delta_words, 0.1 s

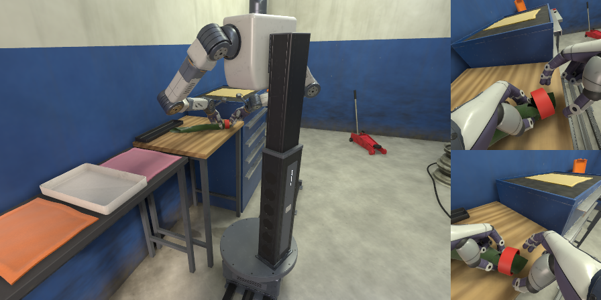R 33 462 1463, -58 81 -5, -9 0 100, 65, tips 15 7 125, 24 87 126, 7 87 126, -10 41 66, -21 39 60. L -39 484 1453, 37 93 3, 8 0 -100, 15, tips 15 -29 124, 24 -57 125, 6 -62 125, -9 -40 65, -21 -39 59. Base. Camera 1343, -1 41 91, 100 3 0

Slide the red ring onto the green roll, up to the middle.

R right 4 up 4 tipaway 1 tipright 8 open 1t500500500i500500500m500500500r500500499l500500499 L down 1 tipaway 0 close 3t500498500i500500500m500501500r500500500l500500500 B500500500
